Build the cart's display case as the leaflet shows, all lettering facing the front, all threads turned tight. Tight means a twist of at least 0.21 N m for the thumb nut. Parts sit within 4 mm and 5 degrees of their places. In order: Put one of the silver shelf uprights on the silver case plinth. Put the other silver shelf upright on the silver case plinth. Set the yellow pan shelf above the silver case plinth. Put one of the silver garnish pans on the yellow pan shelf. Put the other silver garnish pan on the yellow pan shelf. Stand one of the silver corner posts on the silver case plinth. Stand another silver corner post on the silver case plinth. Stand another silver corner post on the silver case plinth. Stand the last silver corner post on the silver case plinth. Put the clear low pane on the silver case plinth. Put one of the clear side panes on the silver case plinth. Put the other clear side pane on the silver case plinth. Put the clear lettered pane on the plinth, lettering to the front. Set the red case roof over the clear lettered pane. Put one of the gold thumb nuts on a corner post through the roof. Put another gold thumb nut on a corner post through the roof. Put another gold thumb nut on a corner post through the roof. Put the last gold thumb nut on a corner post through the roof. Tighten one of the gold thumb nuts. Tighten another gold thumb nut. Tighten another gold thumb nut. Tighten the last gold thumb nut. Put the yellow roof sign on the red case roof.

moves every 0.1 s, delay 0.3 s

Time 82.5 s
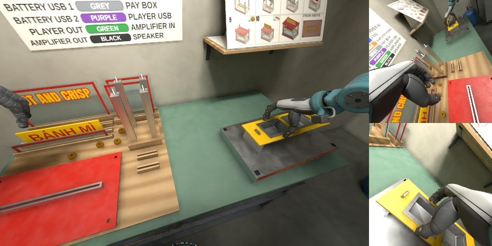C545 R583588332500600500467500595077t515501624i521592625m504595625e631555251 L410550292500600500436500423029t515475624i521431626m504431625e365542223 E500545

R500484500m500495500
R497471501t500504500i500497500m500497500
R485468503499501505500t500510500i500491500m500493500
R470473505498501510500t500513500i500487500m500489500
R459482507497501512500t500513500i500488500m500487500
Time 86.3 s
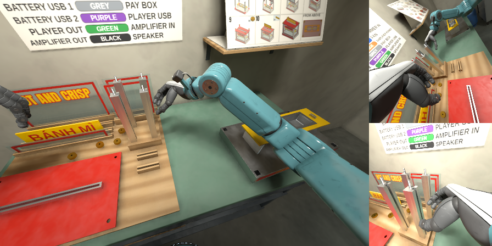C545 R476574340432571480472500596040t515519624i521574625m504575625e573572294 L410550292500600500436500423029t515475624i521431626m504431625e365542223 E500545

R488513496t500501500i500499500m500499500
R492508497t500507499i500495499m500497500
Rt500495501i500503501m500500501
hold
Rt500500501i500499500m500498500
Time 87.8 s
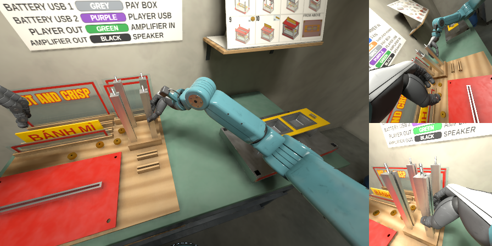C545 R468582338432571480471500596022t515525625i521563626m504562626e567577292 L410550292500600500436500423029t515475624i521431626m504431625e365542223 E500545

Rt502519494
Ri500486495m500493497
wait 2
R500487500
R501474500
R503467499499500501500
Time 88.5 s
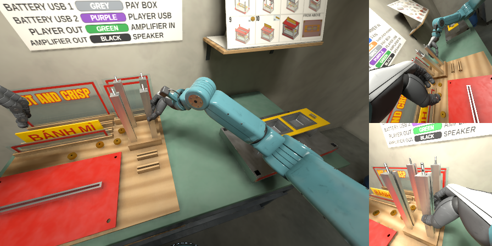C545 R468582338432571480471500596018t515530624i521563625m504564625e567577292 L410550292500600500436500423029t515475624i521431626m504431625e365542223 E500545

R508469498498499502500
R523475494494498503500e519491502
R540483490491498505500e533498496
R550491488490498506500
R552496487490498505500
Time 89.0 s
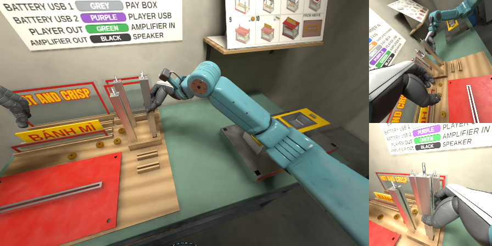C545 R470570338432570478471501596018t515530624i521563625m504564625e567571295 L410550292500600500436500423029t515475624i521431626m504431625e365542223 E500545

R552500486491498504500
R553502486491498504500
R554504485492498504500
R553505485492498504500
R553506486492498504500
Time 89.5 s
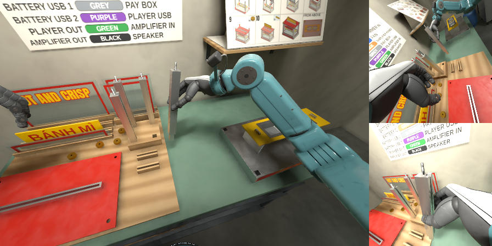C545 R494565331427559466467514593018t515530624i521563625m504564625e587574289 L410550292500600500436500423029t515475624i521431626m504431625e365542223 E500545

R553506486493499503500
R553506486493499503500
R553507486493499503500
R553507488494500503500
R553507489494500502500
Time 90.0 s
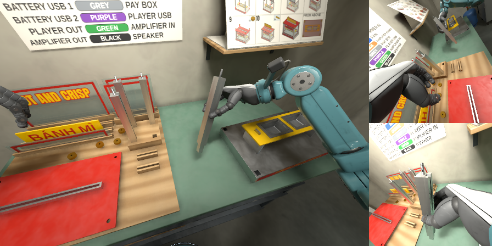C545 R522567324424548457464524590018t515530624i521563625m504564625e607577274 L410550292500600500436500423029t515475624i521431626m504431625e365542223 E500545

R552507490494500502500
R550507491495500502500
R544507494496500501500
R537506496497501501500
R529505497t504519494
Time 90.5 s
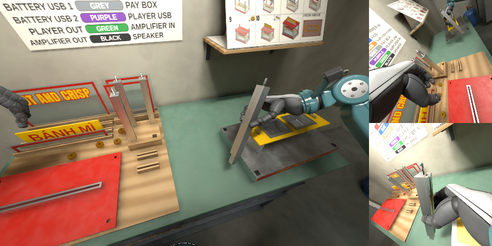C545 R550570317422539452463532587018t515530624i521563625m504564625e621575258 L410550292500600500436500423029t515475624i521431626m504431625e365542223 E500545

R523503498499500500500
R515502499499500500500
R509501500
R504501500
hold
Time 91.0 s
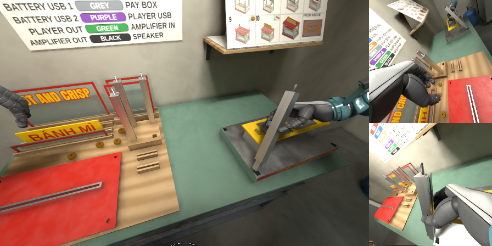C545 R568572315421536451463536586018t516529624i521563625m504564625e626572251 L410550292500600500436500423029t515475624i521431626m504431625e365542223 E500545

hold
R500500500
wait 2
R500503500499501500500
R499507500
R499508499
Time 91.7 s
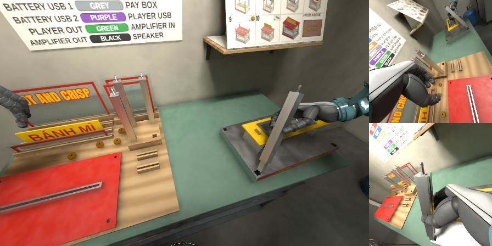C545 R571573315420535451463536586018t516529624i521563625m504563625e626572250 L410550292500600500436500423029t515475624i521431626m504431625e365542223 E500545

R499507499
R500506500
R500506500
R501504503
R503501505
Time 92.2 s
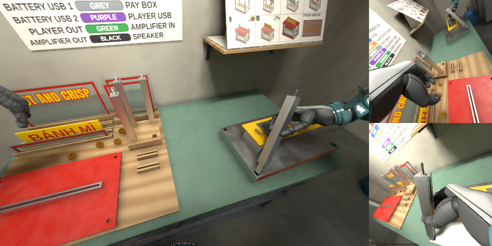C545 R571576315420535451464537586018t516529624i521563625m504563625e626573249 L410550292500600500436500423029t515475624i521431626m504431625e365542223 E500545

R502499504502500499500
R500497499505500498500
R496493491510501495500e509491485
R492492484514501493500e513486476
R490492479516500492500
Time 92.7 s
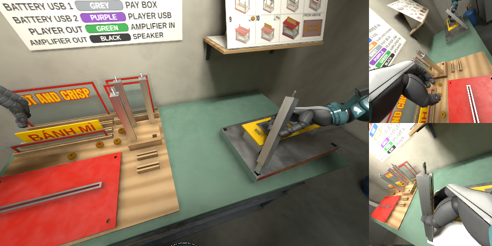C545 R571577316420537452464535586018t516529624i521563625m504563625e626573250 L410550292500600500436500423029t515475624i521431626m504431625e365542223 E500545

R489493478516500492500
R488495477516500492500t501519494
R488497476515499492500
R489500478513499493500
R491503482511500495500
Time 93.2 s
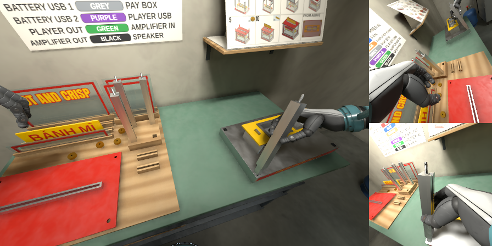C545 R567575307426558465468516594018t517529624i522563625m504563625e632567238 L410550292500600500436500423029t515475624i521431626m504431625e365542223 E500545

R495503489507500497500
R498501496
hold
hold
hold
